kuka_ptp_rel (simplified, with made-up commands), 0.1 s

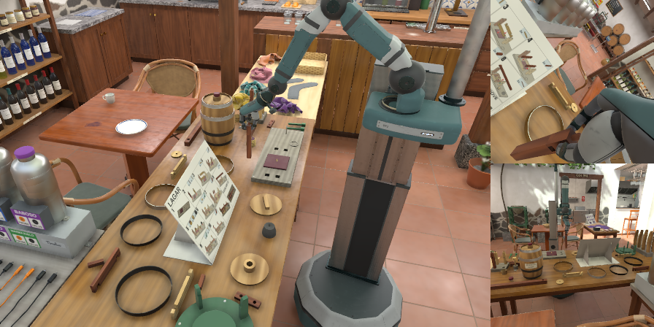R joints 88 46 110 -14 -16, 83 -564 293, -17 -4 -99, 25 -97 0, 6, tips 15 32 124, 16 61 125, 6 45 62. Torso joints 936. Base. Camera 1337 -41 1049, -75 -32 -57, -40 92 0

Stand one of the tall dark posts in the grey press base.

PTP_REL {A1 0.06, A2 -0.01, A3 0.02, A4 -0.01, A5 -0.03}
GRIP(0.0)
